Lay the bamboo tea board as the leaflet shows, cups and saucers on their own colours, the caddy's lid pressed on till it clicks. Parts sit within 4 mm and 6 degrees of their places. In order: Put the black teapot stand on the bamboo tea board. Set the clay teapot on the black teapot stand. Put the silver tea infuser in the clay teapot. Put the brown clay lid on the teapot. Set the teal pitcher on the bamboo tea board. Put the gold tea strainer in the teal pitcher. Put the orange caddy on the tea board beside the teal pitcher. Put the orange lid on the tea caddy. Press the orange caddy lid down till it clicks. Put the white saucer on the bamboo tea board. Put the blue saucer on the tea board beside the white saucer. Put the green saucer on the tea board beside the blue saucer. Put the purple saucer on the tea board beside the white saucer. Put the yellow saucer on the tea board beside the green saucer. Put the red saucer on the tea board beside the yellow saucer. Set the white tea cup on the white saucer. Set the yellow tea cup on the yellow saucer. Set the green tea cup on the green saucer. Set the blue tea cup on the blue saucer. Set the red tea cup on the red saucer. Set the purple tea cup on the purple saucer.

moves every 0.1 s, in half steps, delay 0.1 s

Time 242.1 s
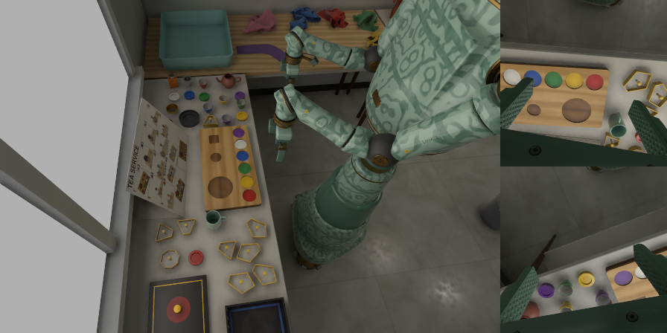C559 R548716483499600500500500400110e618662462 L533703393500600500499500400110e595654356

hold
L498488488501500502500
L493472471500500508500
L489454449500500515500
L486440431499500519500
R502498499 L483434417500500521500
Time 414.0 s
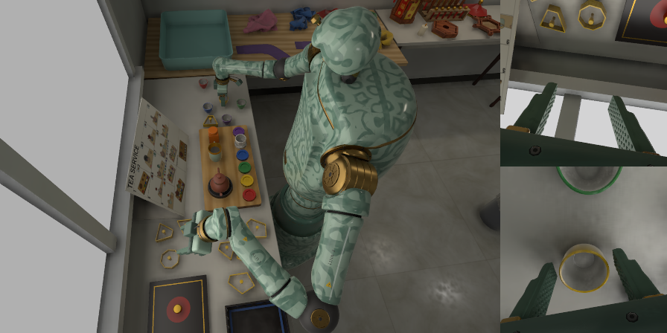C559 R475775516500600500500500400066e545708500 L458714311436577502498500400060e546682262

R500498500500500500474
hold
hold
hold
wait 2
R503476491
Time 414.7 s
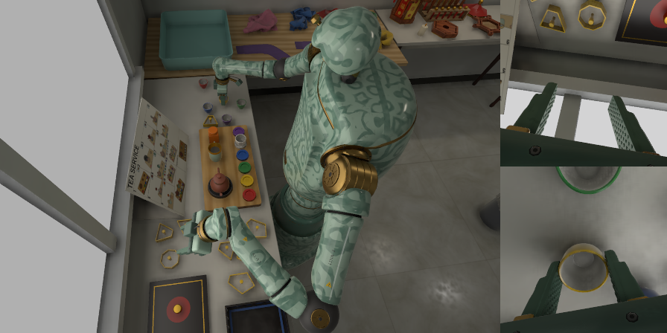C559 R475775516500600500500500400049e545708500 L458714311436577502498500400060e546682262

R507454475500496500500
R516446446500490500500
R524448419498486501500
R527452401497484499500
R527456395499482498500e517512494
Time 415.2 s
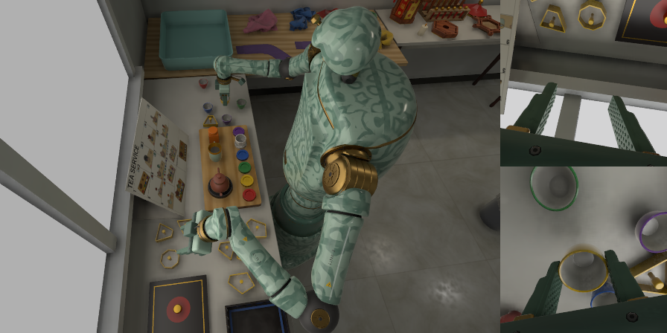C559 R478763503499600500508500400049e551709502 L458714311436577502498500400060e546682262

R528464392499482498500e509512489
R529470390499482498500e505510488
R529472388497482499500e496508487
R529474388497482499500e489510485
R529474388499482498500e481510481
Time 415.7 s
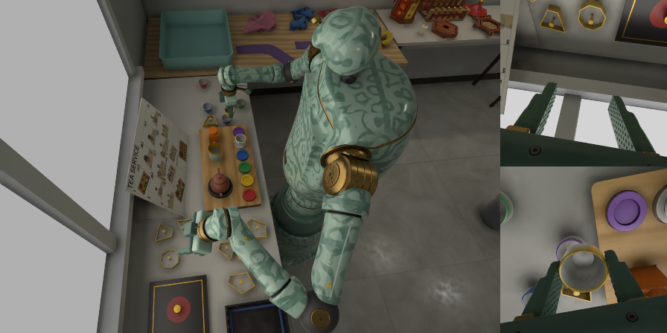C559 R486754472499600500525500403049e553712499 L458714311436577502498500400060e546682262

R531478387499482498500e474510477
R531484387497480499500e471514469
R531492387497480499500
R528498386500482500500e459508465
R528502386500482500500
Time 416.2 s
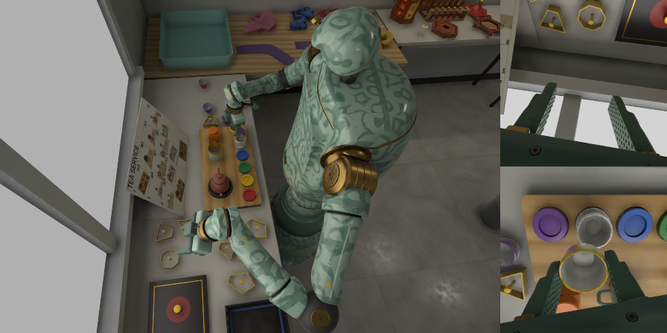C559 R494751442500600501541501409049e544715491 L458714311436577502498500400060e546682262

R529512390498482501500
R529522390497482499500
R529526390497482499500e493532418
R530528391500482500500e501530413
R531530393500482500500e504524415
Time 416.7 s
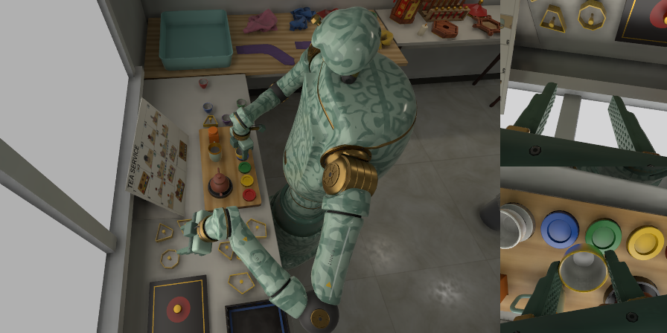C559 R501756416500600500554500416049e539719477 L458714311436577502498500400060e546682262

R529530400498482501500e504516421
R523526421498486501500e506512439
R514520445498492501500
R508510472498496501500
hold
